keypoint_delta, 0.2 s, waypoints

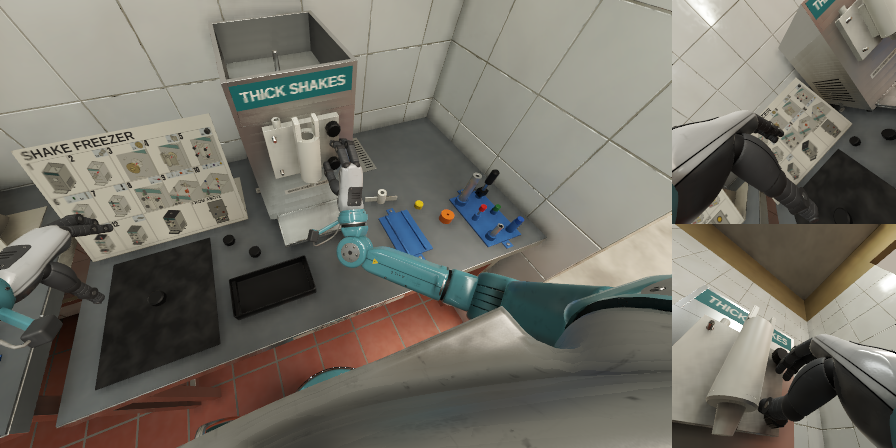R -5 377 452, -35 0 94, 32 -94 12, 42, tips 21 15 125, 24 72 125, 7 71 125. L -393 376 184, -6 95 31, 18 31 -93, 96, tips 15 12 123, 21 -106 124, 4 -106 125. Base. Camera 1344, 0 82 57, 100 0 0

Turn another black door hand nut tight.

R513496505505487502495513498t495515498i500500500 L501500500 B500500500
